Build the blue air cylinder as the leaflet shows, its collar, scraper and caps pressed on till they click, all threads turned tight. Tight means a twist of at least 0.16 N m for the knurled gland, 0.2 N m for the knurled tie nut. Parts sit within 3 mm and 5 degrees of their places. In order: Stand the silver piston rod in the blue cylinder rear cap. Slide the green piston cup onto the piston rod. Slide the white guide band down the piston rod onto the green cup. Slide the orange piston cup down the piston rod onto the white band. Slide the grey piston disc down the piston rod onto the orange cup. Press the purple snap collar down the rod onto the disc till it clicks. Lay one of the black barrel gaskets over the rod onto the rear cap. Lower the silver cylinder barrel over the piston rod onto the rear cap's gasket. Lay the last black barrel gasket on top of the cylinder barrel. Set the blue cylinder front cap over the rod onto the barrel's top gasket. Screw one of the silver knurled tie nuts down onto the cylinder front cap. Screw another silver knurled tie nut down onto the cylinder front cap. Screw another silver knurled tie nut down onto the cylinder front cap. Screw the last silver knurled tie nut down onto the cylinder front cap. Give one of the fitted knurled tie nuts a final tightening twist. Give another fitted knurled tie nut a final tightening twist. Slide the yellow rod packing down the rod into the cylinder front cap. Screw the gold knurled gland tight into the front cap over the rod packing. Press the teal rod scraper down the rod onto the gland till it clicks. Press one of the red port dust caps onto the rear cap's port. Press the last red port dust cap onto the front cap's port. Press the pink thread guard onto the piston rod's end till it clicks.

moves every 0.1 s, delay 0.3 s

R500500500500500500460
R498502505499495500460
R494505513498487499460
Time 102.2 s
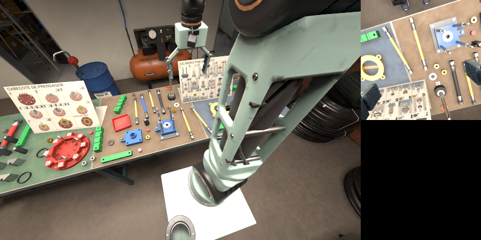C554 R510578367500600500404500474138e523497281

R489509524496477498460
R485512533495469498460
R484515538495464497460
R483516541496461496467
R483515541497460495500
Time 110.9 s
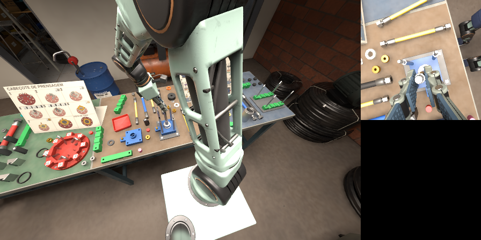C554 R479618355532594510529500404015e503503292

R500500500500500500510
R500500500500500500509
hold
hold
hold
hold
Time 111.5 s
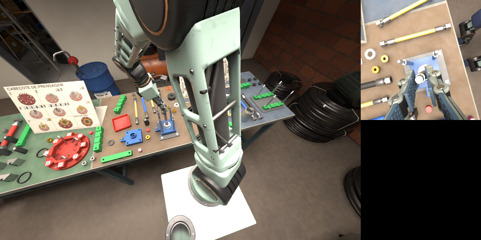C554 R479618355532594510529500404024e503503292

R500490500
R500478500
R500466501
R498460506500499499540
R491466522501497497540
R484477538502495494540
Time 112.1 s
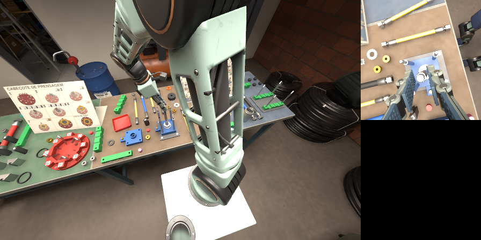C554 R479611355532594510529500404024e506502289

R480485547502494492540
R479488549502494492540
R480488549503494493500
R480489548504494493500
R480488549504493493500
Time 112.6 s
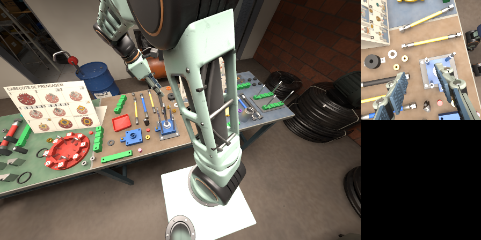C554 R472596372539591515536500407067e496508299

R480489548504493493500
R482489545504494493500
R484490541504494494500
R487492533504495495500
R490494526504496496500
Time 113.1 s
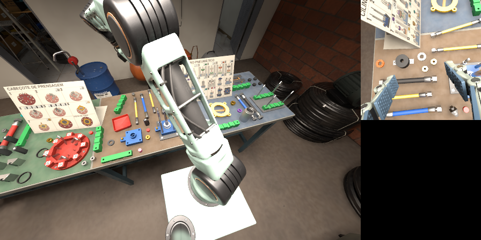C554 R461589397548584524546499411086e482524315

R492496518503497498500
R495498512502498499500
R498498506501499499500
hold
hold
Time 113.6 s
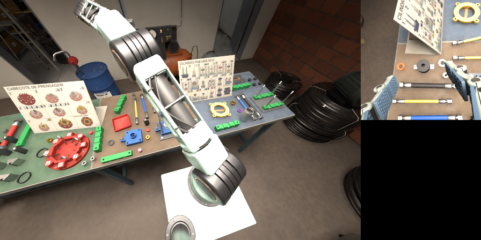C554 R455586411552579531552500414086e475538323

hold
hold
B500501500
B500502500
B500504500
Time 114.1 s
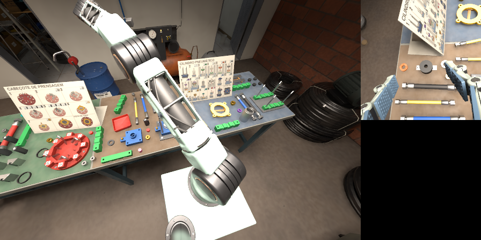C554 R455585412553579532552500415086e475538323

B500506500
B500507500
B500509500
B500510500
B500512500
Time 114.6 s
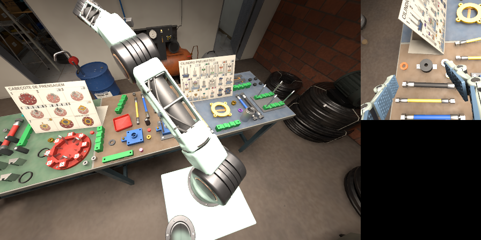C554 R455585412552579532552500415086e475538323

B500514500
B500515501
B499516501
B499518500
B500520500
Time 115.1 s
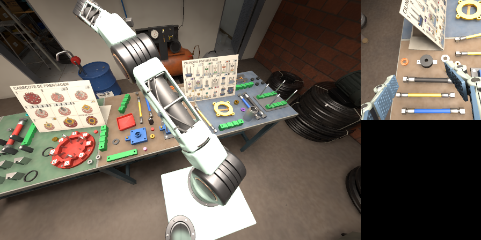C554 R455585412552579532552500415086e475538323

B500521500
B500522500
B500523500
B500526501
B500527501
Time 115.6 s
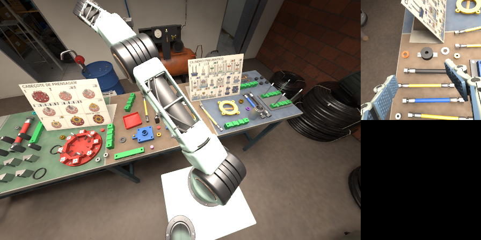C554 R455586412553579532552500415086e475538323

B499527500
B499528500
B500530500
B500531501
B500532501
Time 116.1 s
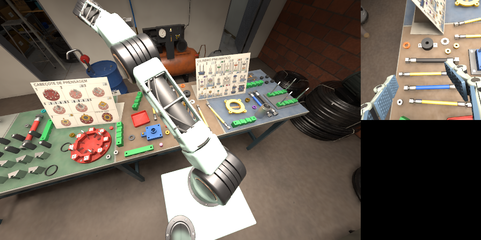C554 R455585412552579532552500415086e475538323

B500533501
B500535500
B499535500
B499535500
B499537501
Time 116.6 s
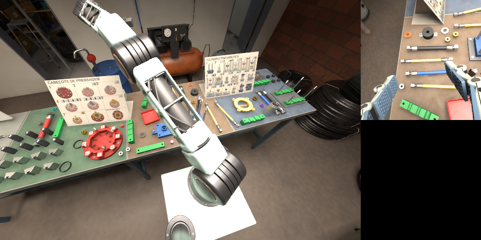C554 R455585412552579532552500415086e475538323

B500537501
B500539501
B500538500
B499539500
B499539501
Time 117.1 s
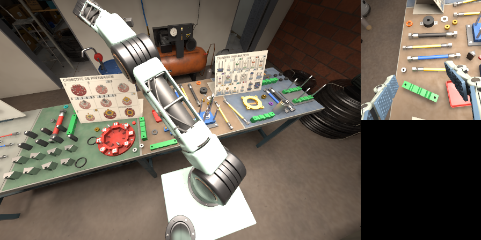C554 R455585412552579532552500415086e475538323

B500541501
B500540500
B500541500
B499541501
B499541501
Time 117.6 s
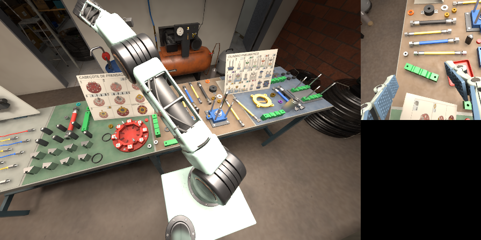C554 R455585412552579532552500415086e475538323

B499542501
B500542500
B500541500
B500541501
B499541501
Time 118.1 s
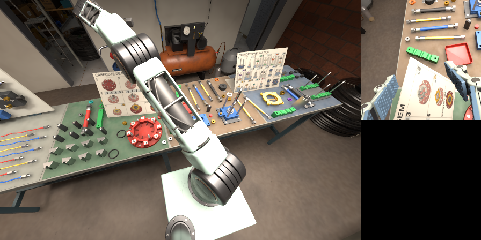C554 R455585412553579532552500415086e475538323

B499540501
B500540500
B500541500
B500540500
B499539501
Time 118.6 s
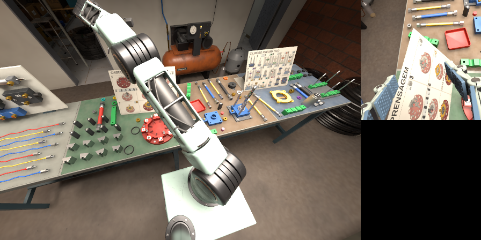C554 R455585412552579532552500415086e475538323

R501500500 B499539501
B499538501
B500537500
B500537500
B500537501
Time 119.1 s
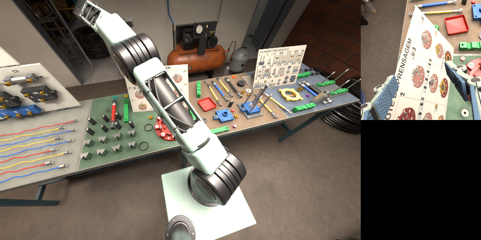C554 R455586412553579532552500415086e475538323

B499536501
B499535500
B500534500
B500532501
B500532501
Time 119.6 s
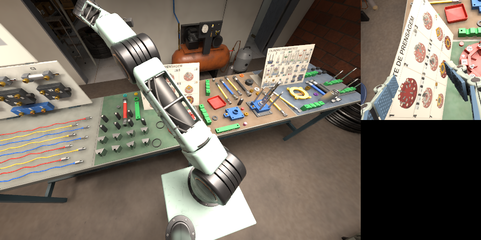C554 R455586412552579532552500415086e475538323

B500530500
B500529500
B499527500
B499527501
B500526501
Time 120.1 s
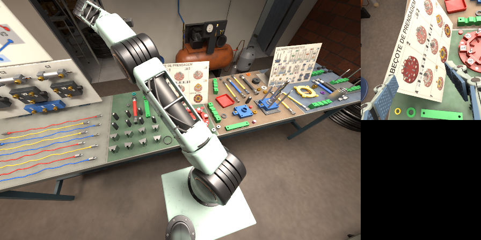C554 R455586412553579532552500415086e475538323

B500524500
B500523500
B500522500
B500520500
B500519500
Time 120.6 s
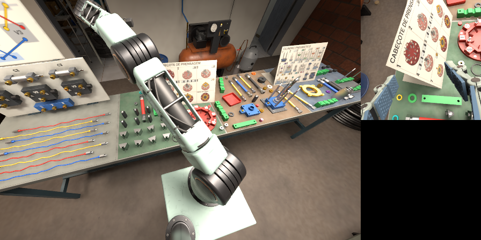C554 R455586412553579532552500415086e475538323

B499517501
B499516501
B500514500
B500512500
B500511500
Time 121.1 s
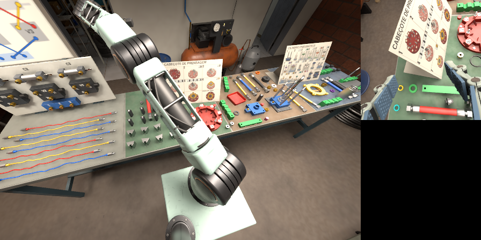C554 R455586412553579532552500415086e475538323

B500510500
B500508500
B500506500
B500504500
B500503500
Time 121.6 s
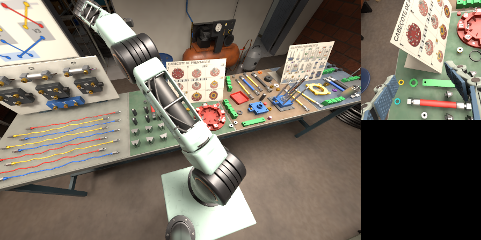C554 R455586412553579532552500415086e475538323

hold
hold
hold
R501510504500496500500
R502521508500491499500
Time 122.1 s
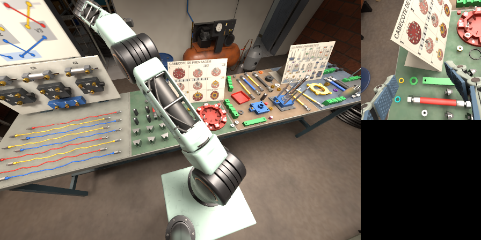C554 R455586412553579532552500415086e475538323

R504533512501486499500
R505541516501482500500
R506547518501480500500
R506550520501479499500
R506550519501479499500
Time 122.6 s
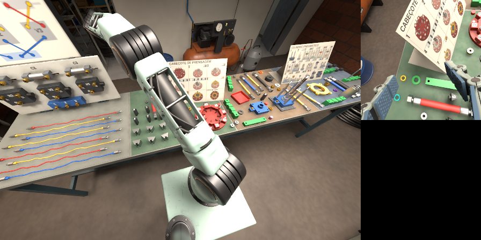C554 R456599417546578542567500426086e478532320

R506551519501478500500
R506550519502478500500
R507550519502478500500
R505547517501480500500
R505542516501482501500
